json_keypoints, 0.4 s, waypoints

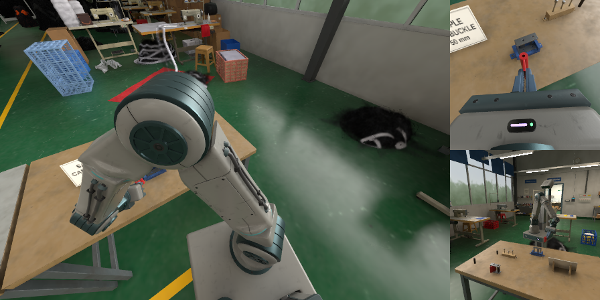R 371 357 140, 72 -9 -69, -9 -100 4, 3. Base. Camera -2 125 665, 63 -21 -75, -32 -95 0
{"arm": {"points": [284.8, 368.0, 222.8, 371.9, 368.4, 139.5, 369.9, 345.1, 140.5]}, "base": [0.0, 0.0, 0.000]}

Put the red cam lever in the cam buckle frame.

{"arm": {"points": [347.8, 362.4, 171.2, 434.8, 361.9, 88.0, 433.2, 342.0, 88.9]}}
